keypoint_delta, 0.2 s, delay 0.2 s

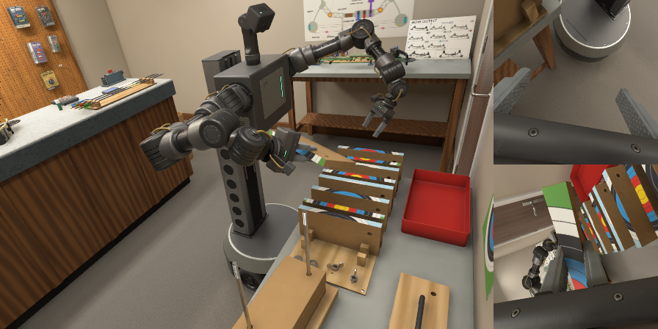R 114 425 749, 78 44 44, -39 90 -22, 20. L 484 660 1316, -53 85 -3, -6 0 100, 110. Base. Camera 785, -7 50 86, 99 14 0

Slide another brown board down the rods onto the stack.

R404534430534436425560404442 L500500500 B500500500
